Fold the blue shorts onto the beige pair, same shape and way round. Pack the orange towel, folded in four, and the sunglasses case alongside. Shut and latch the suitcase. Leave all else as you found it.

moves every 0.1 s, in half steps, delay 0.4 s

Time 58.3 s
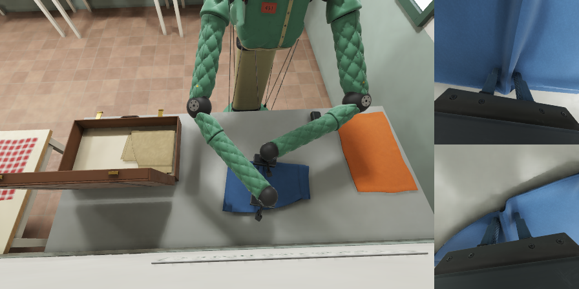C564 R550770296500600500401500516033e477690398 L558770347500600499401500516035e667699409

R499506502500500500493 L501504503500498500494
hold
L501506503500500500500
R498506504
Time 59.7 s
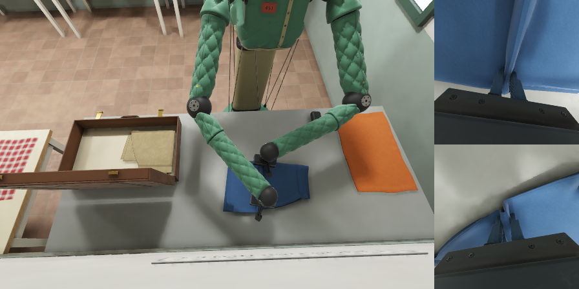C564 R550770296500600500401500516016e477690398 L558770347499600500401499516016e667699409

L501506503500500500493
hold
hold
hold
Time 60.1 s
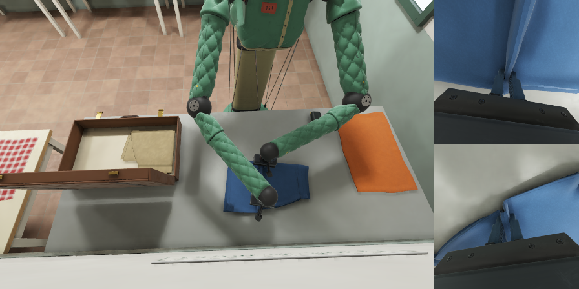C564 R550770296500600500401500516014e477690398 L558770347499600500401499516014e667699409

hold
hold
R498508504
hold
R498506504
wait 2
L500506504
hold
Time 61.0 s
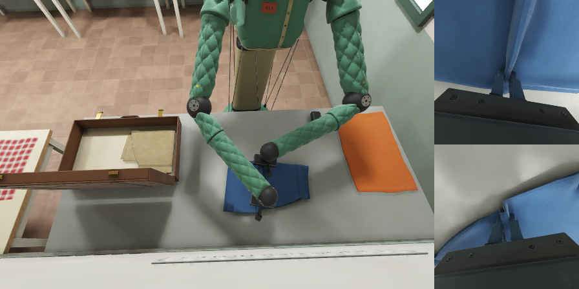C564 R550770296500600500401500516014e477690398 L558770347499600500401499516013e667699409

hold
R498500504 L500498504
R498492504 L500490504
R499478502 L501478503
R499464502 L501464503
R500452504 L500454504
R500448504 L500450504
R501448503 L501450503501500498500
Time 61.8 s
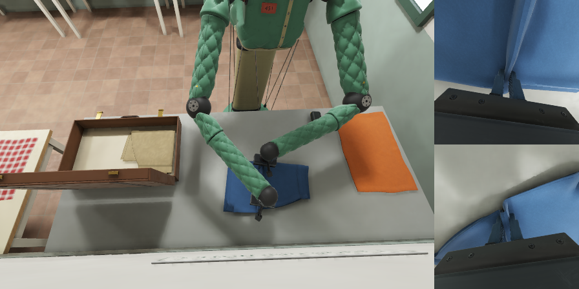C564 R550769296500600500401500516013e476690398 L558768347499600500401499516012e668699409

R500450500 L502452501
R500450500 L502450501e496480485
R501450503 L501450503e497478483
R501450503 L501450503
